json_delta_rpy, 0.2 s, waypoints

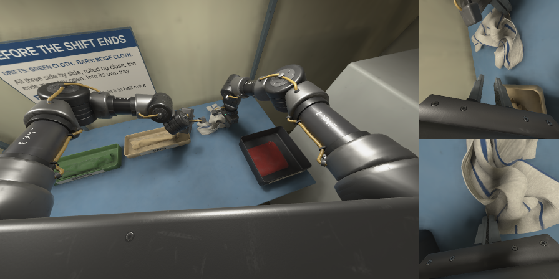R 635 -135 14, 2 1 -100, 91 41 2, 2. L 602 62 119, 68 -20 -71, -68 21 -71, 24. Base. Head -3 57. Camera 119 -3 672, 54 -3 -84, -5 -100 0

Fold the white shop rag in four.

{"right": {"position": {"x": -2.1, "y": -1.2, "z": 15.3}, "rotation": {"roll": 1.0, "pitch": -1.4, "yaw": -0.1}, "grip": 0.00}, "left": {"position": {"x": 0.0, "y": -0.3, "z": -0.2}}}
